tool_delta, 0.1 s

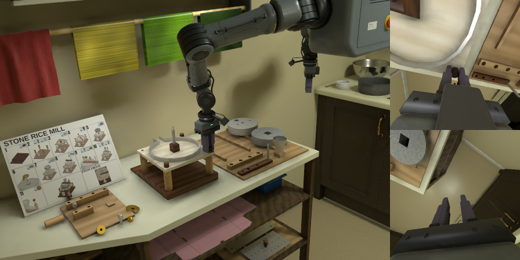R 537 534 1782, -1 100 0, 23 1 97, 28. L 14 630 1358, 0 100 -1, 77 1 64, 18. Base. Camera 776, -2 37 93, 100 6 0

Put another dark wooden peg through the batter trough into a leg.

R500500500 L500500502500500499517 B500500500
